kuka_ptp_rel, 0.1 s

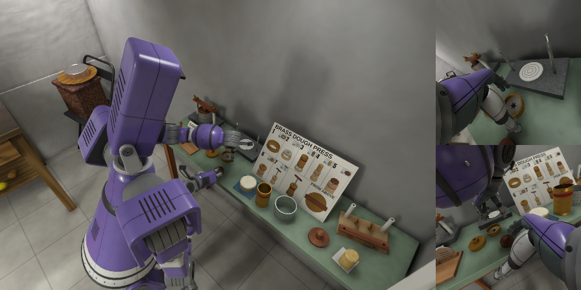R joints 14 4 -58 115 -36 -61 104, 349 150 918, 32 71 -63, 91 -41 0, 90, tips 15 -6 124, 24 99 125, 6 100 125, -10 40 66. L joints 64 27 -58 93 15 -112 103, 519 188 924, 1 3 -100, -48 -88 -3, 84, tips 14 3 125, 24 -97 126, 7 -96 126, -10 -40 66. Torso joints 500. Base. Camera -5 -516 1854, 38 60 -71, 84 -54 -1

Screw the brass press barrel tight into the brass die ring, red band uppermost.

R: PTP_REL {A1 -0.02, A2 0.05, A3 -0.12, A4 -0.12, A5 -0.08, A6 0.01, A7 0.21}
R: GRIP(90.0)
L: PTP_REL {A1 0.67, A2 -1.86, A3 -1.06, A4 0.93, A5 -0.02, A6 -0.89, A7 -0.15}
